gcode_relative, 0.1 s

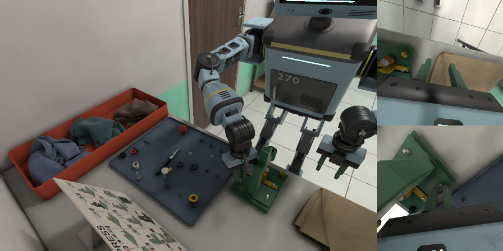R 565 -29 56, 0 12 -99, 84 -53 -7, 14. L 420 211 119, -1 0 -100, 4 100 0, 44. Base. Camera 1033 134 701, -59 -50 -64, -61 79 -5

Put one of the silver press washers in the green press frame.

T1 G91 G1 X-0.1 Y0.0 Z-2.2 A0.0 B0.0 C0.0 S0.0
